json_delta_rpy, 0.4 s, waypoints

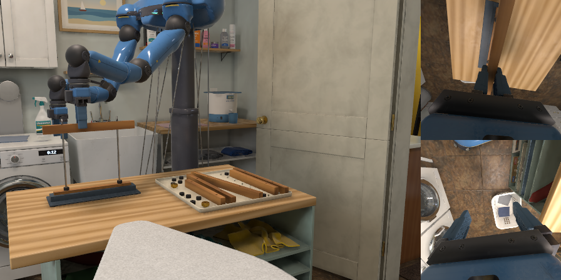R 562 -18 1001, 0 0 -100, 7 100 0, 94. L 660 438 1094, 0 0 -100, 23 97 0, 17. Base. Camera 1192 1666 1245, -66 -73 -16, -74 67 0

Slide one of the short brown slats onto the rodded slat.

{"right": {"position": {"x": -0.1, "y": 0.1, "z": 0.0}}, "left": {"position": {"x": -0.2, "y": 0.3, "z": -97.4}, "rotation": {"roll": 0.1, "pitch": -0.1, "yaw": 0.0}, "grip": 0.00}, "base": {"forward": -0.1, "left": 0.0, "turn_left": 0.0}}
